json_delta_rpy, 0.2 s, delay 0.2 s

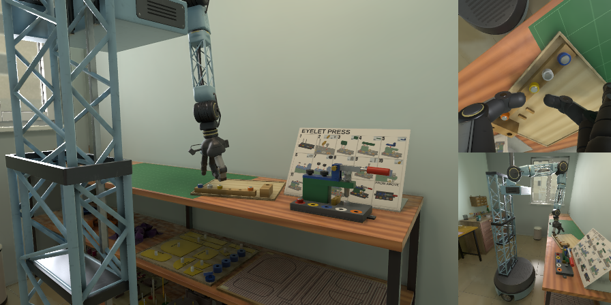R 547 125 66, 15 -8 -99, 50 86 0, 31, tips 0 -28 158, 30 125 157, 0 26 160, -30 124 158. Base. Camera -396 -732 332, 76 64 -12, 65 -76 -1

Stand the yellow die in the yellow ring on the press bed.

{"arm": {"position": {"x": 0.1, "y": -0.5, "z": -10.8}, "rotation": {"roll": 0.0, "pitch": 0.1, "yaw": 1.4}}}
